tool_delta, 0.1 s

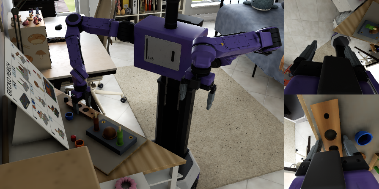R -285 977 1295, 0 100 0, -61 0 -79, 74. L 221 639 912, 1 100 2, -86 0 52, 94. Base. Camera 1006, 2 56 83, 100 -3 0

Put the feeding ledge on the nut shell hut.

R500500501500500500472 L500500500 B500500500
